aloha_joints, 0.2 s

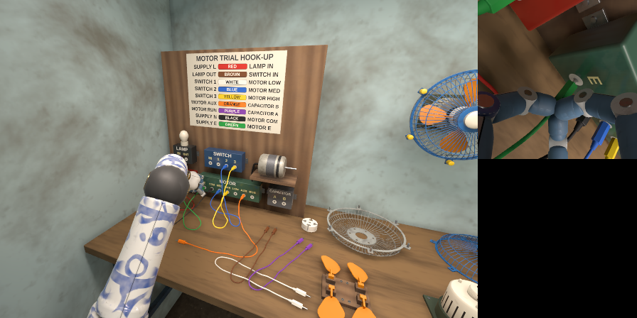R joints 7 35 46 84 -68 47 127, 697 183 80, 69 -5 -72, 30 -88 35, 1, tips 0 -9 133, 5 3 130, -8 6 133. Torso joints 327. Base. Camera -65 -306 547, 88 35 -33, 37 -93 2
[0.130, 0.608, 0.804, 1.460, -1.182, 0.826, 2.221, 0.00, 0.000, -0.009, 0.133, 0.005, 0.003, 0.130, -0.008, 0.006, 0.133, 0.327, 0.000, 0.000, 0.000]

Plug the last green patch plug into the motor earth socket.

[0.125, 0.618, 0.798, 1.446, -1.189, 0.824, 2.219, 0.14, 0.000, 0.012, 0.113, -0.018, -0.010, 0.105, 0.018, -0.011, 0.102, 0.327, 0.000, 0.000, 0.000]
